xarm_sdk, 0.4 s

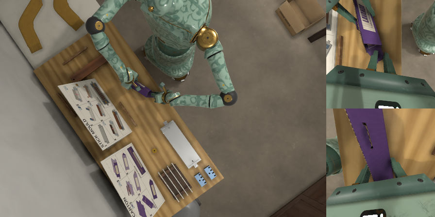R 482 29 23, 0 11 -99, 100 9 1, 55. L 451 179 36, 17 -59 -79, -78 41 -47, 17. Base. Camera 559 317 1528, -5 -3 -100, -62 78 1
right.set_servo_cartesian([481.7, 29.1, 23.0, 179.7, -6.1, 95.0])
right.set_gripper_position(428)
left.set_servo_cartesian([450.9, 179.4, 35.8, -148.9, -23.2, -130.8])
left.set_gripper_position(134)
base.move(0.0, 0.0, 0.0)

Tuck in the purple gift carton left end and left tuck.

right.set_servo_cartesian([481.2, 29.2, 23.1, 179.7, -6.3, 95.4])
right.set_gripper_position(313)
left.set_servo_cartesian([456.4, 177.2, 40.0, -167.5, -29.2, -121.7])
left.set_gripper_position(132)
base.move(0.1, -0.2, 0.0)
